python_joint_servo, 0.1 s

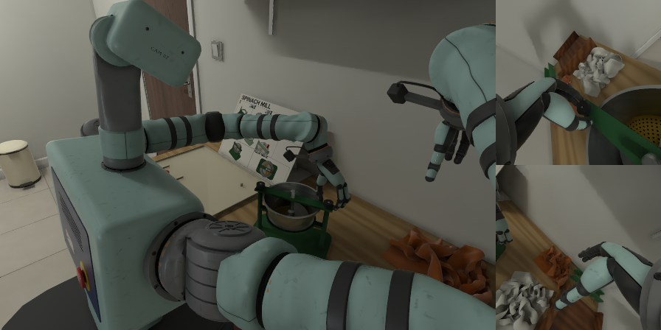R joints 80 99 -31 112 130 -109 74, 442 -346 397, 0 0 -100, 100 0 0, 81, tips 13 -10 103, 18 89 104, 3 89 105. L joints 89 21 -60 76 112 -77 4, 490 -127 173, 0 1 -100, -5 100 1, 34, tips 12 -16 104, 18 -62 105, 3 -62 105. Torso joints 231. Base. Camera -69 -441 629, 57 65 -50, 75 -66 0
right.servo_j([1.398, 1.725, -0.548, 1.948, 2.276, -1.903, 1.287])
right.gripper.move(0.081)
right.move_thumb(0.013, -0.010, 0.103)
right.move_index(0.018, 0.089, 0.104)
right.move_middle(0.003, 0.089, 0.105)
left.servo_j([1.561, 0.367, -1.049, 1.335, 1.949, -1.339, 0.070])
left.gripper.move(0.034)
left.move_thumb(0.012, -0.016, 0.104)
left.move_index(0.018, -0.062, 0.105)
left.move_middle(0.003, -0.062, 0.105)
torso.move(0.231)
base.move(0.000, 0.000, 0.000)

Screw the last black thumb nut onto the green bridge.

right.servo_j([1.396, 1.726, -0.548, 1.947, 2.275, -1.901, 1.284])
left.servo_j([1.620, 0.438, -1.173, 1.519, 1.652, -1.222, 0.665])
